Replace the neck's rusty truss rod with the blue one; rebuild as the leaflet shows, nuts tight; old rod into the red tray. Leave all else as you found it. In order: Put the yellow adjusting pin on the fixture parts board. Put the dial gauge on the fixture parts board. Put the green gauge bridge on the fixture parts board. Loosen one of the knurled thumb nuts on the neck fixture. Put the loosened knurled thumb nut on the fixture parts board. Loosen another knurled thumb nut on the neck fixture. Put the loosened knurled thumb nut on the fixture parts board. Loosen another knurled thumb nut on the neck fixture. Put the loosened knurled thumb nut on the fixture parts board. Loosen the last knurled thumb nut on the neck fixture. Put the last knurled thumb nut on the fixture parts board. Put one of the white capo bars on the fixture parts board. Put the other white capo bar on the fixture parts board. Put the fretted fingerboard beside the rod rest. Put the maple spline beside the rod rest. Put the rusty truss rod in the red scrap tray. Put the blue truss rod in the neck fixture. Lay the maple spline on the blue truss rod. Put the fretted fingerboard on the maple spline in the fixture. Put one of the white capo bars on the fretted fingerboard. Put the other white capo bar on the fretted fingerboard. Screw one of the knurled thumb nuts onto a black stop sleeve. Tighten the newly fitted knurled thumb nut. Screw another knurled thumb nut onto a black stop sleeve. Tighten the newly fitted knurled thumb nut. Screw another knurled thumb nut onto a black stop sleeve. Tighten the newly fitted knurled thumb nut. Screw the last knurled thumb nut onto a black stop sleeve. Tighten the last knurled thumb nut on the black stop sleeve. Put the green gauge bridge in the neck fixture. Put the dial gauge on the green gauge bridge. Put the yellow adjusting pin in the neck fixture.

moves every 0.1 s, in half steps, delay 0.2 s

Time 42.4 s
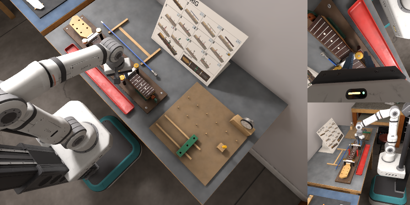C572 R456704341499600499401499489032e401606278

R500500500500406498500
R500500500500378500500
R500500500500372500500
R500500500502374500500
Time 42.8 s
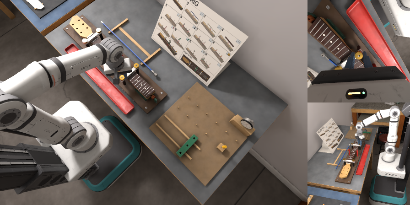C572 R456704341500600499404499472024e401606278

R500500500500374500500
R500500500500374500500
R500500500500372500500
R500500500500372500500
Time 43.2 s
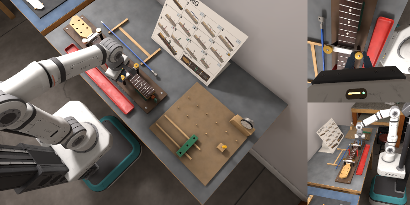C572 R456704341500600499462499408024e400606278

R500500500500374500500
R500500500500374500500
R500498502500374500500
R500500502500374500500
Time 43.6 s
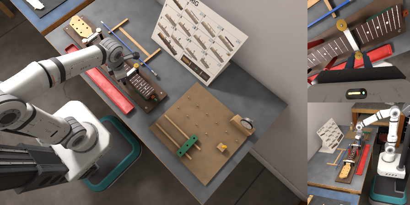C572 R456704341500600499549500413024e400606278

R500500502500374500500
R500500502500372500500
R500500502500372500500
R500500502500374500500
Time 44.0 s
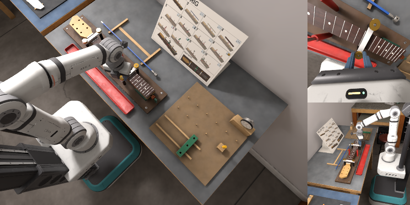C572 R456704341500600499599500483024e400606278

R500500502500374500500
R500500502500374500500
R500500502500374500500
R500500500500374500500
